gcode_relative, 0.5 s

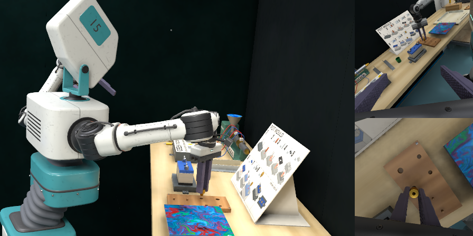R 477 -232 954, 0 0 -100, -96 -28 0, 21. L 314 341 1199, 42 -77 -48, -91 -35 -22, 128. Base. Camera -412 -1364 1493, 54 82 -19, 84 -54 8

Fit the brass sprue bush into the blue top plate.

T1 G91 G1 X13.0 Y59.8 Z71.4 A0.0 B0.0 C0.0 S0.0
